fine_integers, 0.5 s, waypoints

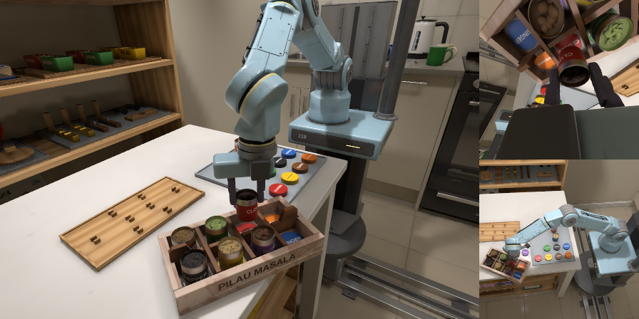R 713 76 101, 1 0 -100, 64 -77 0, 40. Base. Camera 1078 299 400, -72 -52 -46, -56 82 -3
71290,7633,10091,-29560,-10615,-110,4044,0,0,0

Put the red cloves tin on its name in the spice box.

71340,7778,6345,-29561,-10615,28,3064,1,-2,-1
